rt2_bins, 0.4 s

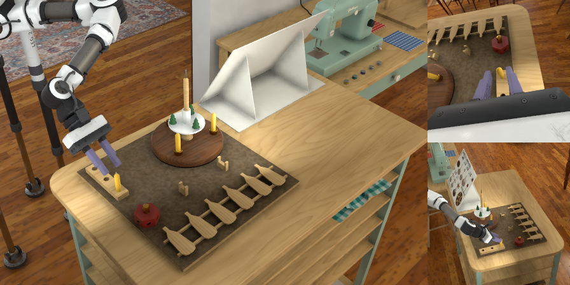R 864 -158 99, 77 -4 -64, -4 -100 0, 31. Base. Camera 1611 -748 947, -45 62 -64, 80 60 2

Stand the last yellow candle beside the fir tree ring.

0 141 127 110 128 128 128 184 128 128 128
